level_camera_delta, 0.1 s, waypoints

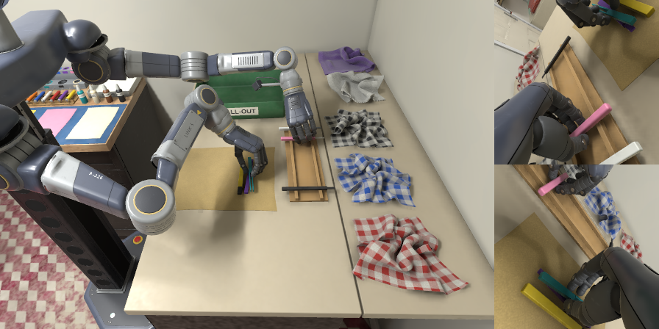R -31 616 617, -1 96 -28, 100 0 -2, 11, tips 15 33 125, 21 58 126, 4 60 125, -13 54 123, -28 55 109. L 123 615 744, 28 96 -1, 5 0 100, 9, tips 15 -34 125, 21 -58 126, 4 -58 126, -13 -59 122, -27 -61 109. Base. Camera 641, -5 70 72, 100 7 0

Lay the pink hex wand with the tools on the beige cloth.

R500500500500500500514t500494499i500509499m500507500r500511500l500512500 L500500501499499500491t500500499i500502500m500506500r500505500l500504500 B500500500
